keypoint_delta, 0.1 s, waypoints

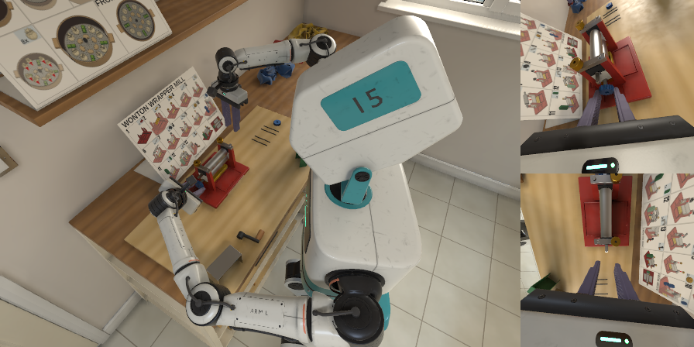R -104 725 842, 0 100 0, -75 0 66, 34. L -228 844 640, 15 66 74, 80 36 -49, 31. Base. Camera 1773, 0 77 64, 100 0 0

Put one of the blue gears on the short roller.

R499500501502500498502501498 L503499506493498502509505493 B500500500
